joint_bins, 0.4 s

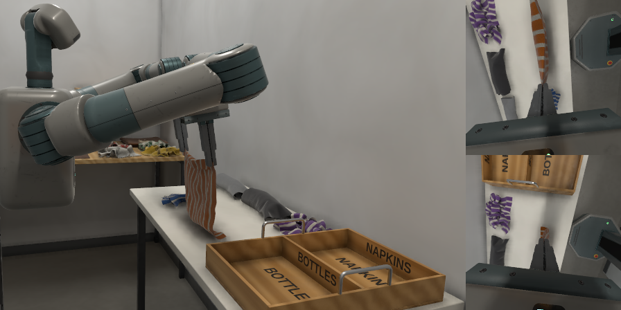R joints 114 37 -89 126 -76 91 -1, 483 -133 230, 18 0 -98, -98 0 -18, 2. L joints 110 36 -85 126 103 -94 1, 484 127 231, 18 0 -98, -98 0 -18, 2. Torso joints 604. Base. Camera 47 -1274 445, 40 90 -16, 92 -40 4

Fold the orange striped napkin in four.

145 126 138 132 148 134 137 0 147 128 136 132 150 122 135 0 128 128 128 128
